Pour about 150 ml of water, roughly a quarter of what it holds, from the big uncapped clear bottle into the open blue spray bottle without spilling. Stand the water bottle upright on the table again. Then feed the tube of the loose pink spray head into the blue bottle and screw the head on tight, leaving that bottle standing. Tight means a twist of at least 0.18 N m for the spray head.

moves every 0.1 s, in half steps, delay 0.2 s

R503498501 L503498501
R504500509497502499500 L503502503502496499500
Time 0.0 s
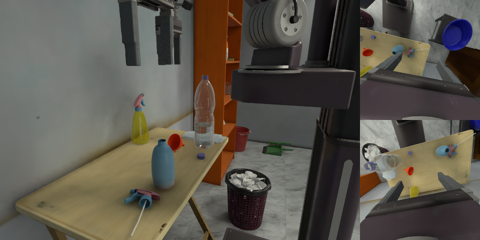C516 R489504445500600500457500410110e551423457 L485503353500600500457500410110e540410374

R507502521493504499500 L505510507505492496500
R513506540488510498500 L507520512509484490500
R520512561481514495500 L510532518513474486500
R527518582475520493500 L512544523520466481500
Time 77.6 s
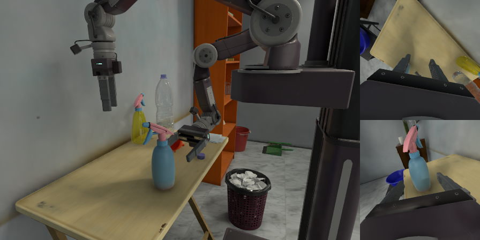C516 R492577409443526422419500559103e523496462 L441537414501600500497500600060e496441397

hold
hold
hold
hold
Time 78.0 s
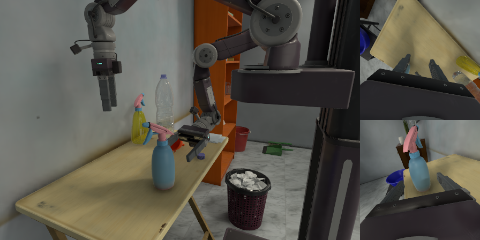C516 R492577409443526422419500559103e523496462 L441537414501600500497500600060e496441397

hold
hold
hold
hold
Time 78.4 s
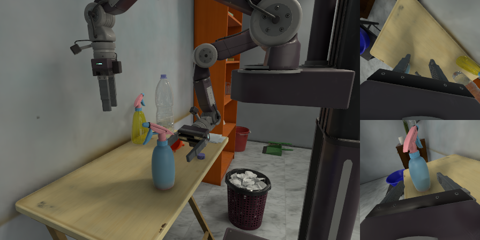C516 R492577409443526422419500559103e523496462 L441537414501600500497500600060e496441397

hold
hold
hold
hold
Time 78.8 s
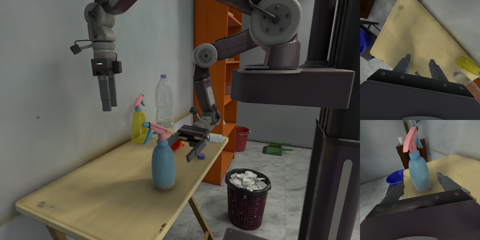C516 R492577409443526422419500559103e523496462 L441537414501600500497500600060e496441397

done
